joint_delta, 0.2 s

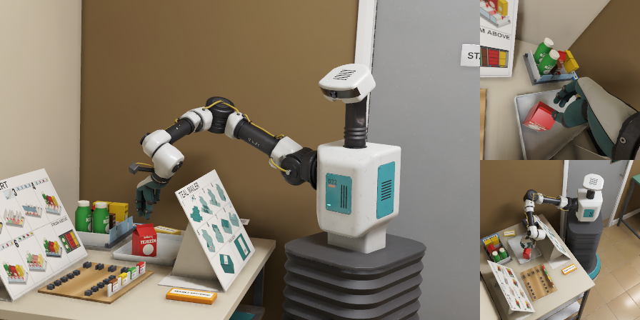R joints -8 116 101 -104 92 -60, 351 -531 1002, -2 -8 -100, -25 -96 8, 13, tips 15 32 125, 24 61 126, 6 61 125, -10 40 66, -21 39 59. Torso joints 286. Base. Camera 1632 1009 1470, -73 -66 -14, -67 74 5

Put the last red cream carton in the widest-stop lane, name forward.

R507494510497498499499t500500500i500500500m500500500r500500500l500500500 B500500500
